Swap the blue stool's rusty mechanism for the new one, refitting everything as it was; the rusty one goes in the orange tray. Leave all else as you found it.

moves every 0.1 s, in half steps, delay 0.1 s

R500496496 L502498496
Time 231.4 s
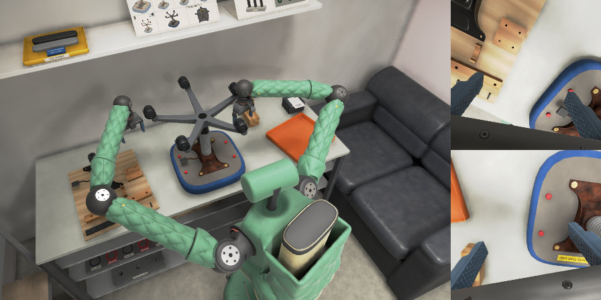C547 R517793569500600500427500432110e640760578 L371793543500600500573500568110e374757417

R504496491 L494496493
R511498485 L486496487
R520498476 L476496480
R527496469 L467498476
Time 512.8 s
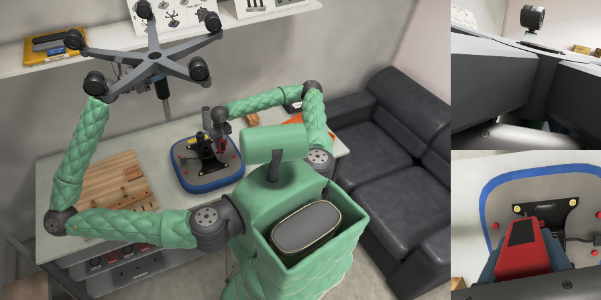C547 R484806535500600500413500451042e605751576 L444655490587493550550500413049e347748391

R416506461
R420506464e397510501
R428504467e407508499
R443502471e426508497
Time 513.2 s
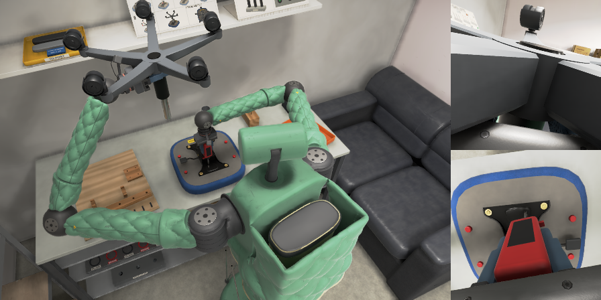C547 R466808528501600500413501451042e584752578 L443655490587493550550500413049e347748391

R459502477
R471498486
R489496495
hold
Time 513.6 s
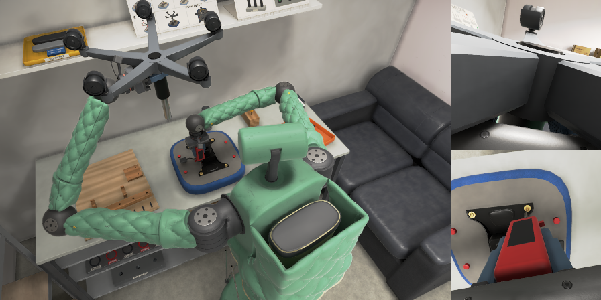C547 R457809524500600500413500451042e572753577 L444655490587493550550500413049e347748392

hold
hold
R502506496
R502518496
R502522498
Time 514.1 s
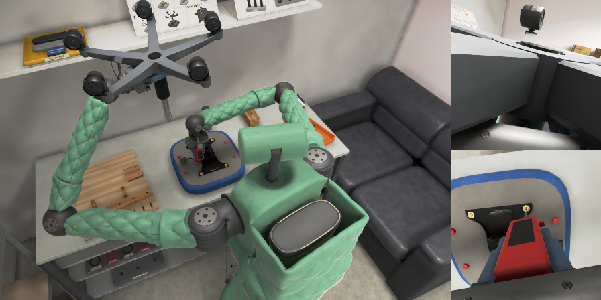C547 R457809524500600500413500451042e571753577 L444655490587493550550500413049e347748391

R502518500
R502512498
R504516499
R504518500
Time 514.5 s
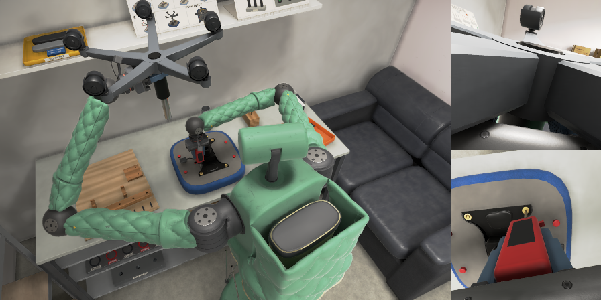C547 R456813524500600500413500451042e571755577 L444655490587493550550500413049e347748391

R504518500498500500500
hold
hold
R504518500
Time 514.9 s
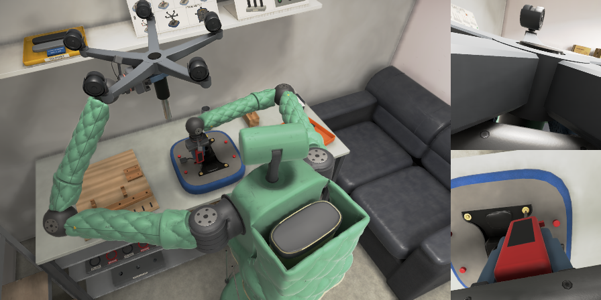C547 R457813524500600500413500451042e571755577 L444655490587493550550500413049e347748392

R504520499
hold
hold
hold
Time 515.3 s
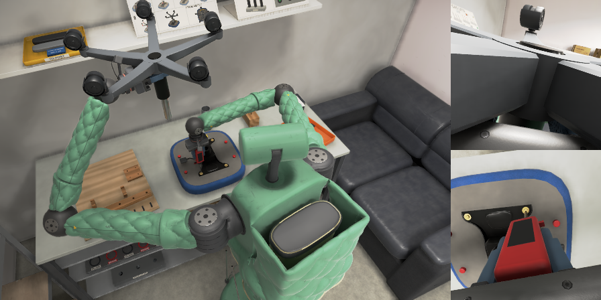C547 R456813524500600500413500451042e571755577 L444655490587493550550500413049e347748392

R504520500
hold
hold
R504520499
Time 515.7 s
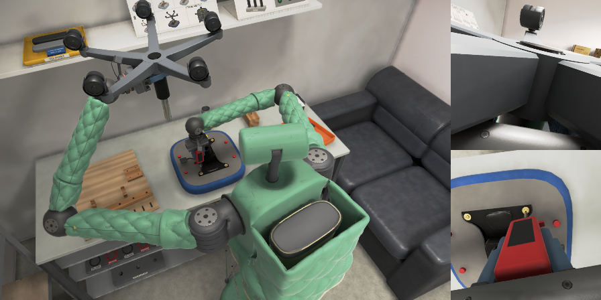C547 R456813524500600500413500451042e571756577 L444655490587493550550500413049e347748392

hold
hold
hold
hold
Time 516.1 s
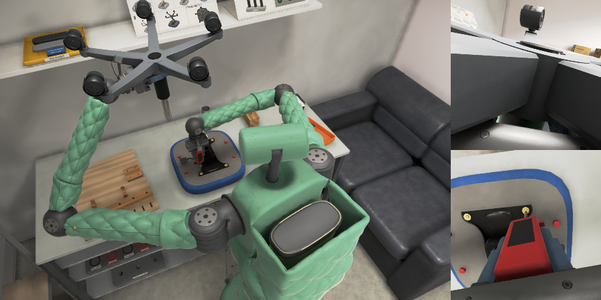C547 R456813524500600500413500451042e571756577 L444655490587493550550500413049e347748392

hold
hold
hold
hold
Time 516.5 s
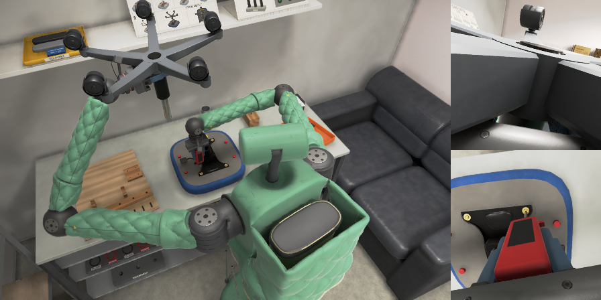C547 R456814524501600500413500451042e571756577 L444655490587493550550500413049e347748392

hold
hold
hold
hold
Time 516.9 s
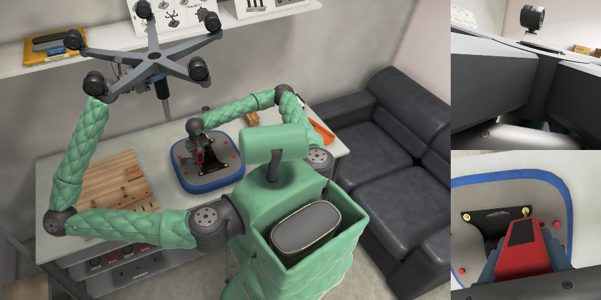C547 R456814524500600500413500451042e571756577 L444655490587493550550500413049e347748392

hold
R506514499
hold
hold
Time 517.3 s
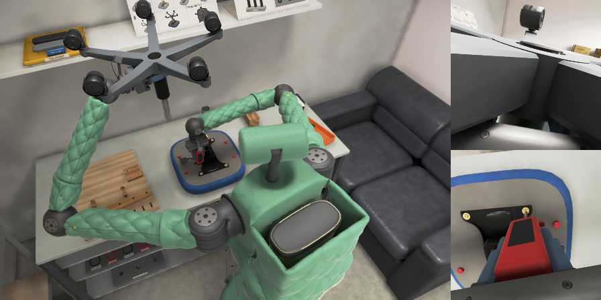C547 R456814524500600500414500449042e571756577 L444655490587493550550500413049e347748392

R504514499
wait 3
R504508499500502500500
R504502499500498500500
R504496499500494500500
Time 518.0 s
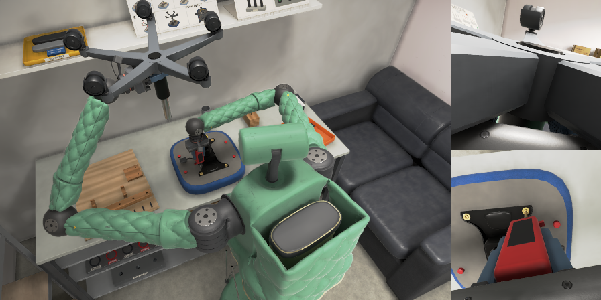C547 R456814524500600500413500450042e571756577 L444655490587493550550500413049e347748392

R504492499500492500500
R504480499500494500500
R504472499
R504478499
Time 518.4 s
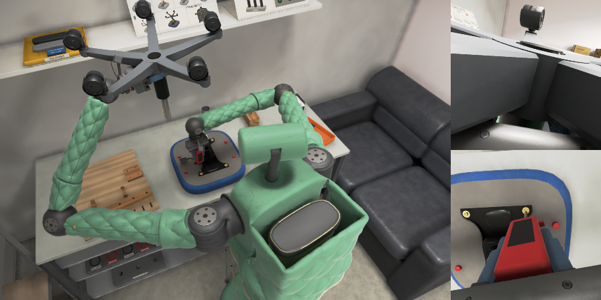C547 R456813524501600500416500446042e571755577 L443655490587493550550500413049e347748392

hold
hold
hold
hold
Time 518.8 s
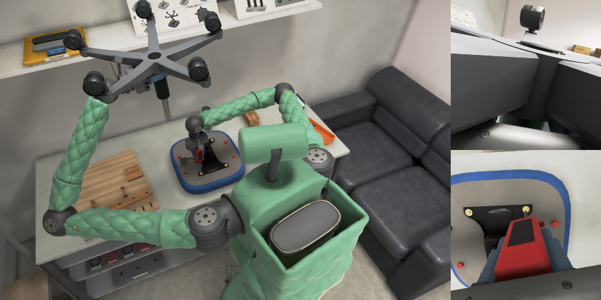C547 R457810524501600500416500446042e571754577 L444655490587493550550500413049e347748391

R502480500
R501462506
R490450531
R479454558
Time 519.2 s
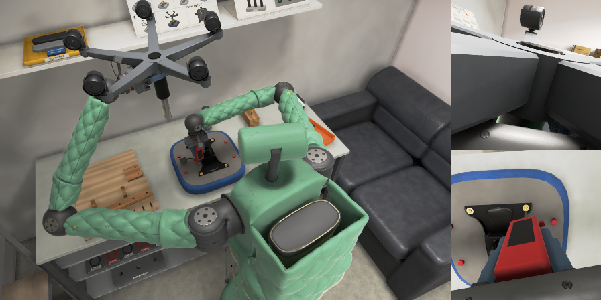C547 R456808524500600500416500446042e571752577 L444655490587493550550500413049e347748391

R470460581
R464470596
R461484602e480494498
R461498602e474500497
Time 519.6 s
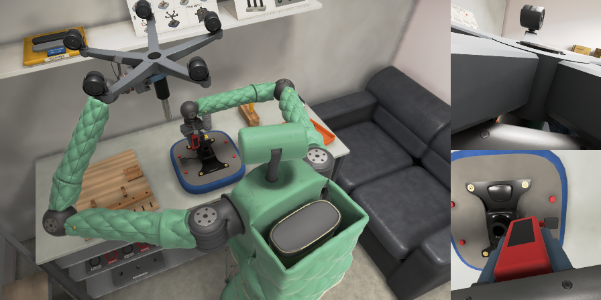C547 R450799541501600500416500446042e571748577 L444655490587493550550500413049e347748391

R461516600502500502500e472506497
R464530594
R467532587
R472532575
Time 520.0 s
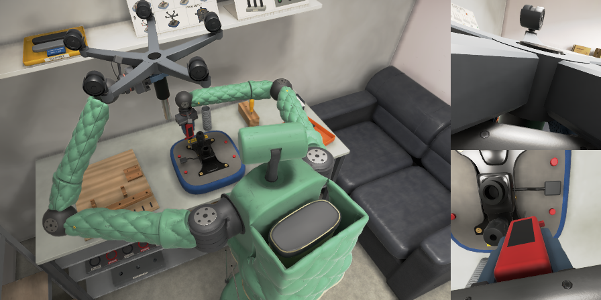C547 R441803562500600499416500446042e567748577 L444655490587493550550500413049e347748391

R479526556
R487516537
R496506516
hold
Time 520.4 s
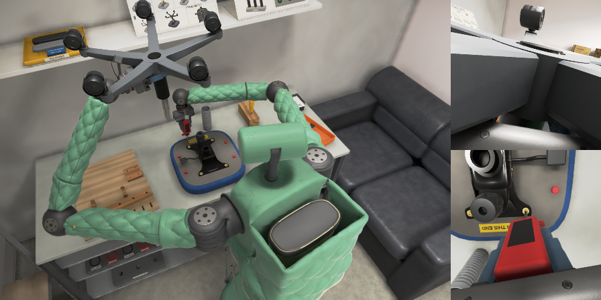C547 R435809575500600500416500446042e563750576 L444655490587493550550500413049e347748391

hold
hold
R504506499
R504514499
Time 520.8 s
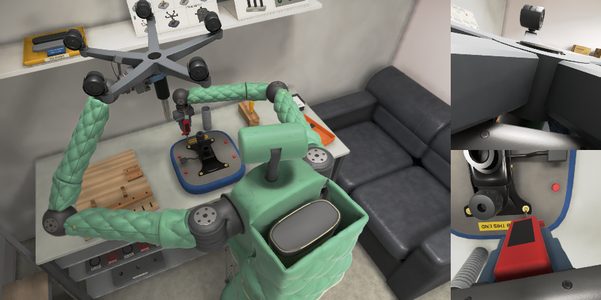C547 R435809576500600500416500446042e563751576 L444655490587493550550500413049e347748391

R504518499
R502516500
R502514498
R504516499
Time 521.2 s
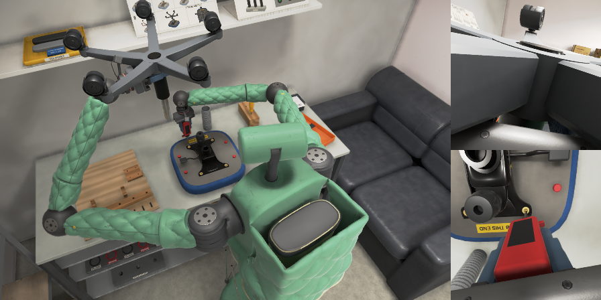C547 R435812576500600500416500446042e563753576 L444655490587493550550500413049e347748391

hold
R504518500
hold
hold
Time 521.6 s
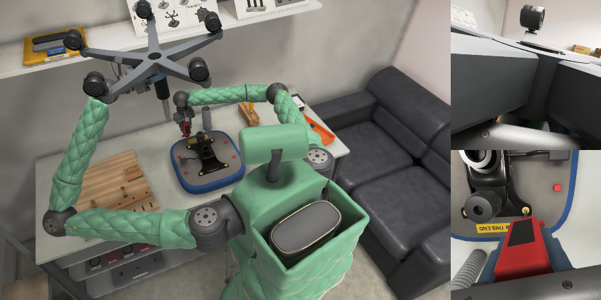C547 R435813576500600500416500446042e562753576 L444655490587493550550500413049e347748391

hold
R504518499
hold
R504518499
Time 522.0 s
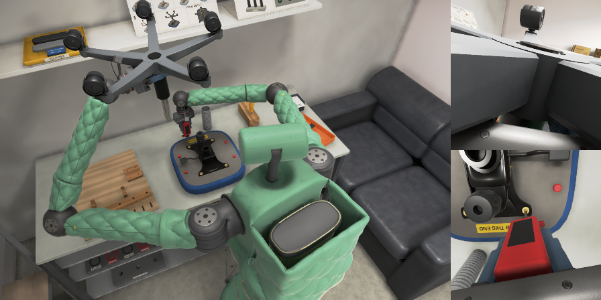C547 R435813576500600500416500446042e562753576 L444655490587493550550500413049e347748392

hold
hold
R504518499
hold
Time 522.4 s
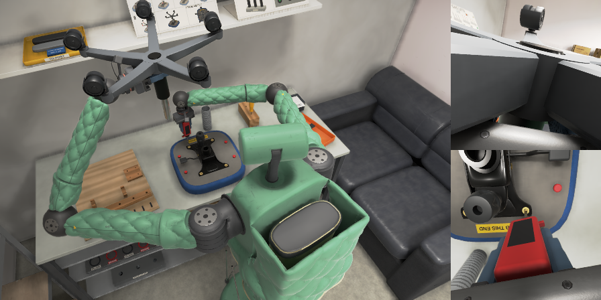C547 R435813576500600500416500446042e562753576 L444655490587493550550500413049e347748392

R504518499
hold
hold
hold
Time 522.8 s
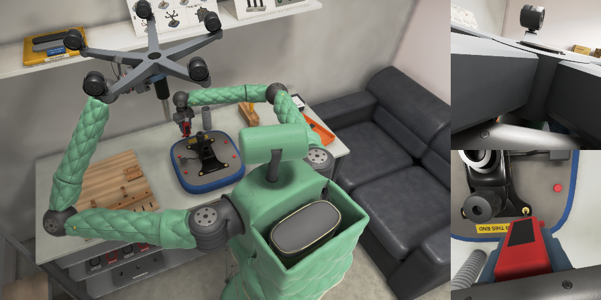C547 R435813576500600500416500446042e562753576 L444655490587493550550500413049e347748392

hold
hold
hold
hold
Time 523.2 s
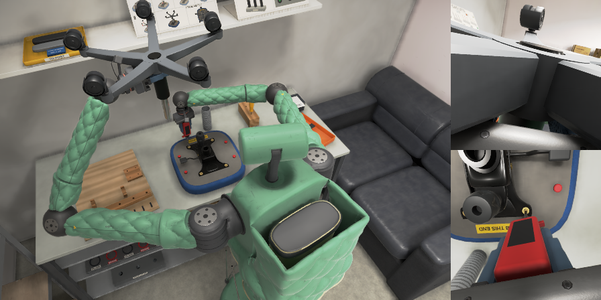C547 R435814576500600500416500446042e562753576 L444655490587493550550500413049e347748392

hold
hold
hold
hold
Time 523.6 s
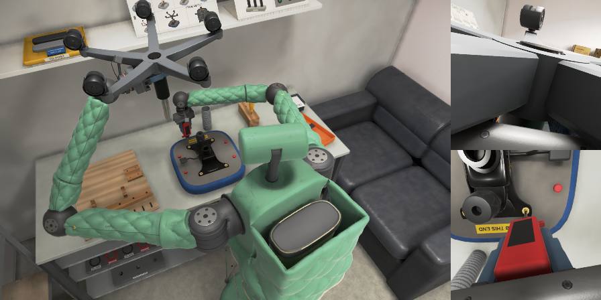C547 R435814576500600500416500446042e562753576 L444655490587493550550500413049e347748392

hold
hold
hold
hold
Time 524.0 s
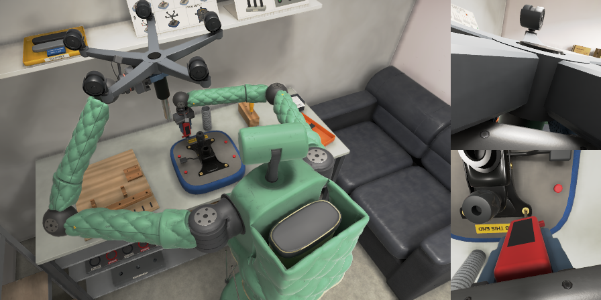C547 R435814576500600500417500445042e562753576 L444655490587493550550500413049e347748391

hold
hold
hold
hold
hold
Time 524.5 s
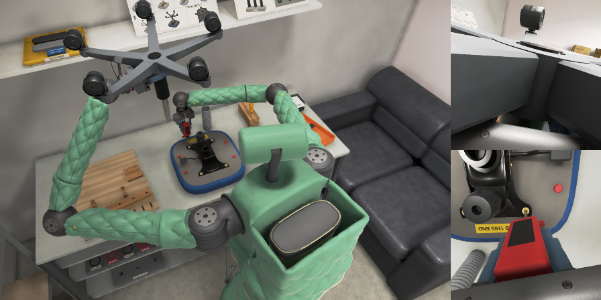C547 R435814576500600500417500445042e562753576 L444655490587493550550500413049e347748391

R504506499500502502500
R504500499500498502500
R504494499500494500500
R504490499500492500500
R504478499500494500500
R504470499
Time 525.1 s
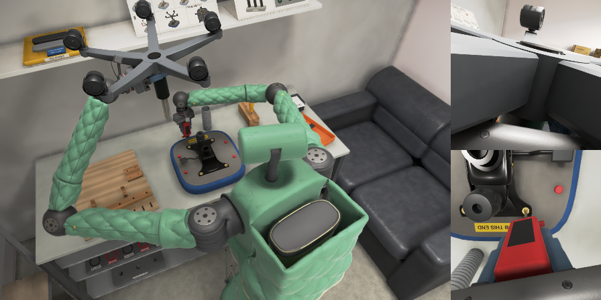C547 R435814576500600500419500442042e562753576 L443655490587493550550500413049e347748391

R504476497
hold
hold
hold
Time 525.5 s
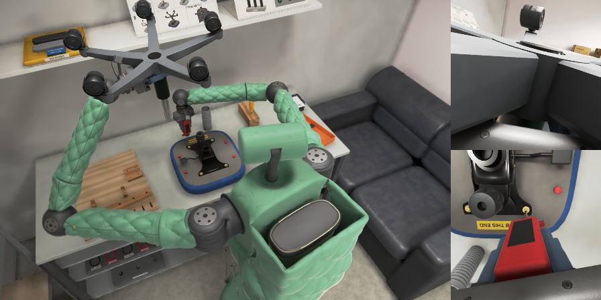C547 R435810576500600500419500441042e563751576 L444655490587493550550500413049e347748391

hold
hold
R506474501
R513456508
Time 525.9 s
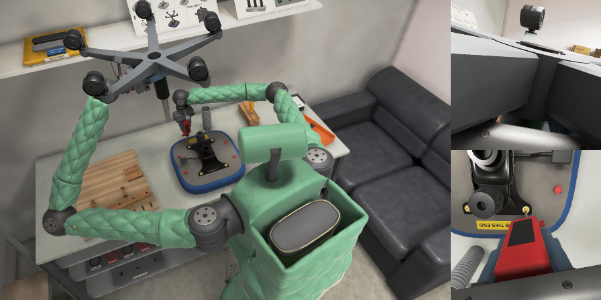C547 R435810576501600500419500441042e563751576 L444655490587493550550500413049e347748391

R536452533500502502500
R565466561500504502500
R586482583500506500500
R595498594500508500500
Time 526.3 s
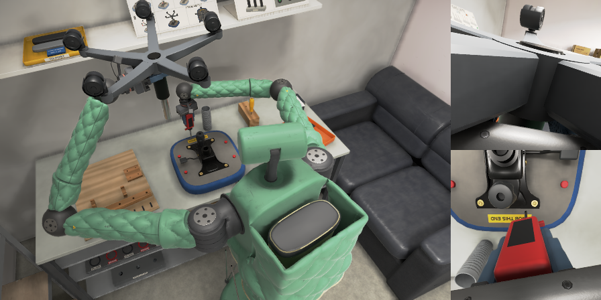C547 R442803583500600500419500442042e570748577 L443655490587493549550500413049e347748391

R597504599500508500500
R597504595500508500500
R599504597502508500500
R597504595502508500500e549504498
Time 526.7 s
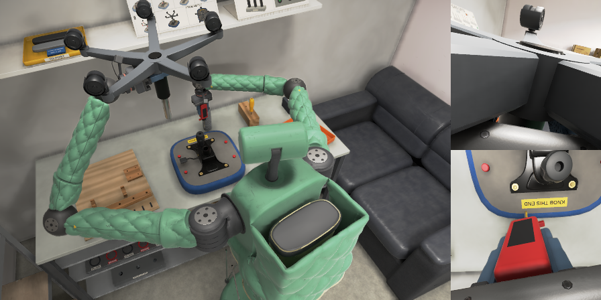C547 R462803604500600499415500447042e587748578 L444655490587493549550500413049e347748391

R597502595500508500500e543500497
R599502597500508500500
R597504595500506500500
R599504597500506500500
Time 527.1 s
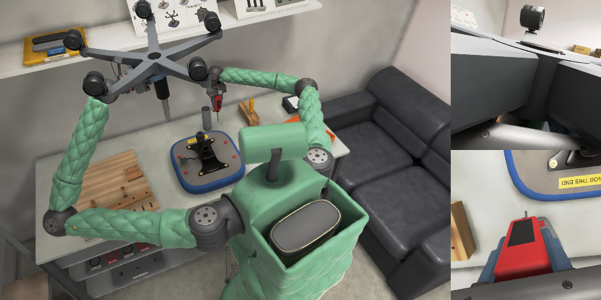C547 R479805621500600499413499451042e601748577 L444655490587493550550500413049e347748391

R595504595502508500500
R597504595502508498500
R597502595502508498500
R593502592500508500500
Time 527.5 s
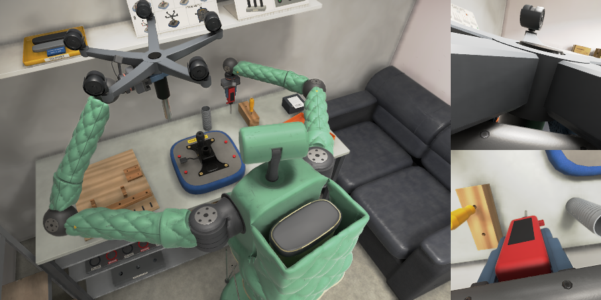C547 R500807643500600500410500456042e610748576 L444655490587493550550500413049e347748391

R590502588500506500500
R581500579502506500500
R557498558e473502505
R540496537502504500500e471498506
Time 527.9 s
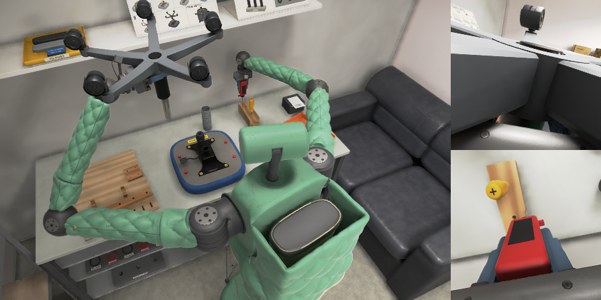C547 R521808664500600499408500461042e613749575 L444655490587493550550500413049e347748391

R516494514
hold
R499494496
hold
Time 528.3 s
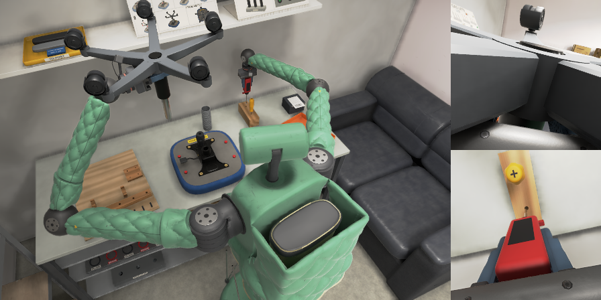C547 R526808670500600500407500463042e613748575 L444655490587493550550500413049e347748391

hold
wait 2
R500494496
hold
hold
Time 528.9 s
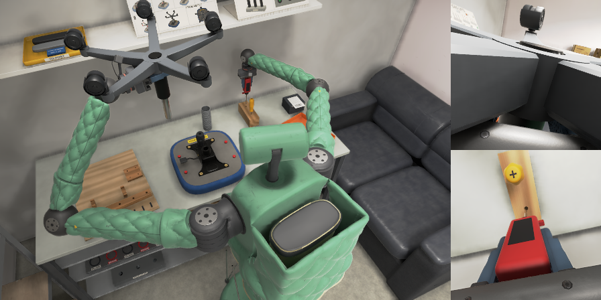C547 R526809670500600500407500462042e613748575 L444655490587493550550500413049e347748391

hold
R500506498
R502516496
R502520496
R502516498
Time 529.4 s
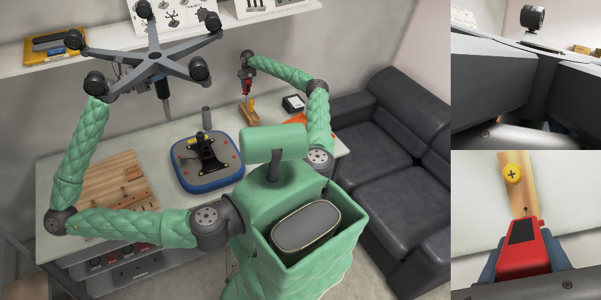C547 R526811670500600500407500462042e613749575 L444655490587493550550500413049e347748391

R500516498
R500518496
R502528496
R502538496
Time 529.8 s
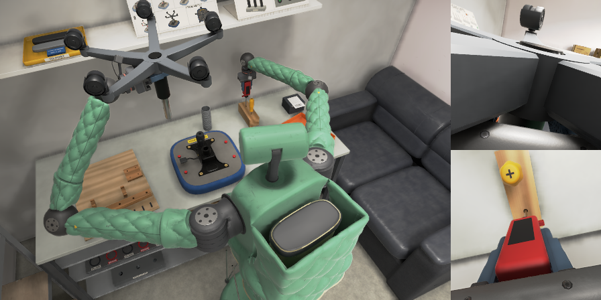C547 R526815670500600500407500462042e613751575 L444655490587493550550500413049e347748391

R502556498
R502576498498500500500
R504584502
R504536502
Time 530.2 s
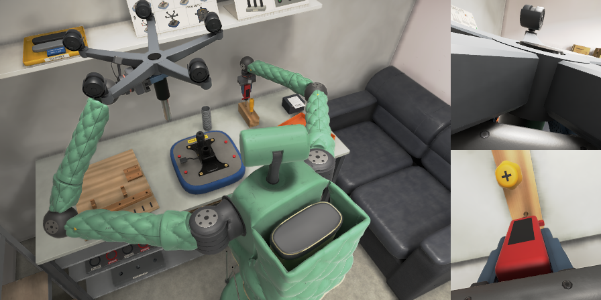C547 R526824669501600502407501462042e611755575 L444655489587493550550501413049e347749391

R502508496
hold
hold
hold
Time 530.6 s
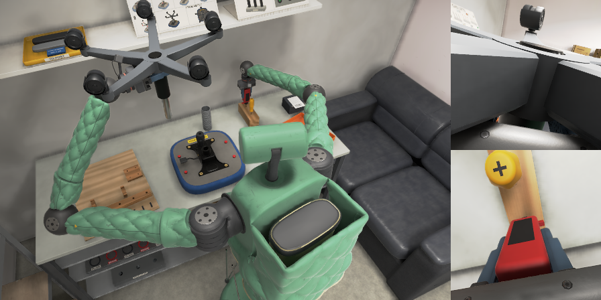C547 R526829670500600498407500462042e611757575 L444655491587493549550499413049e347748391

R502496500500500500526
hold
hold
hold
